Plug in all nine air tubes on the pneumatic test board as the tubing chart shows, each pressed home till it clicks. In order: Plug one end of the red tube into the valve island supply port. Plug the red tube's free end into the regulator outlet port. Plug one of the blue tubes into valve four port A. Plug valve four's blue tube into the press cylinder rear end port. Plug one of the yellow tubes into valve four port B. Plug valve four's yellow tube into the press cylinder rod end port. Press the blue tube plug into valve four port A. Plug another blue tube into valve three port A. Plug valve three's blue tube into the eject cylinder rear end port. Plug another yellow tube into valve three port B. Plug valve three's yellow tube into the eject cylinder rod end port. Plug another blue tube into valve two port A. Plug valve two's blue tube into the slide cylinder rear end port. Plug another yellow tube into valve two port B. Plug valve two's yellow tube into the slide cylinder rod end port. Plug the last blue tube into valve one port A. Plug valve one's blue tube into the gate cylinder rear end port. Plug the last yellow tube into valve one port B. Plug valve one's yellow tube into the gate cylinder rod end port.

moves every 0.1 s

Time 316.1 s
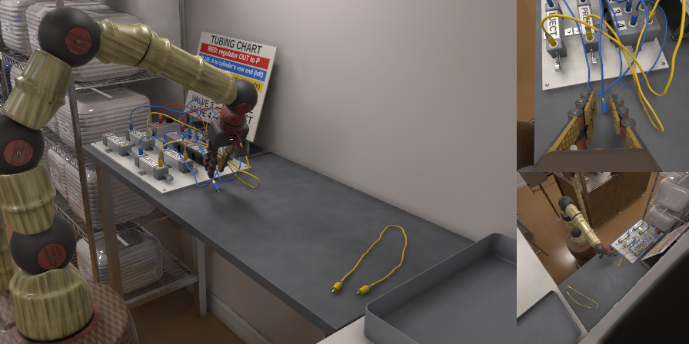C523 R470640590474584547587500549024e410540502

R500499499
hold
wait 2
R500503498502498501500
R501508498504497502500
R501516498505496503500
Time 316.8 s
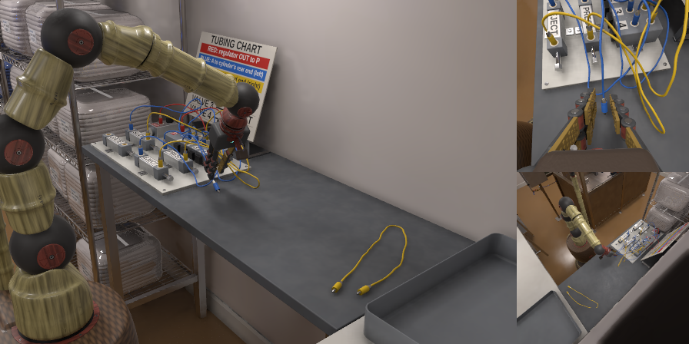C523 R471642590472583548586500551024e412540503

R501518499505496503500e518506509
R498518501e515505509
R497513503502499501500e510504508
R496507502e505503505
Re503502503
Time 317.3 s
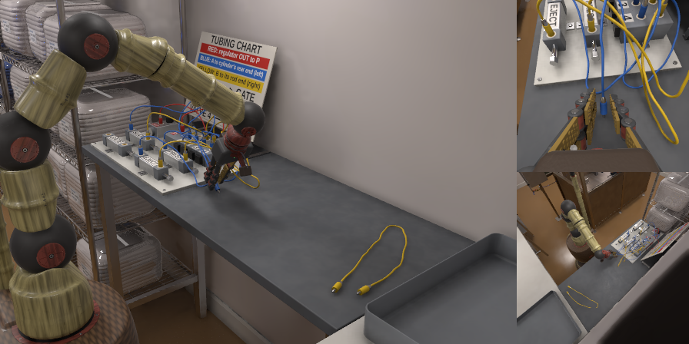C523 R470650591467579551584500555024e417543506

R500498499
R500499499500500500483
R500499499
hold
hold
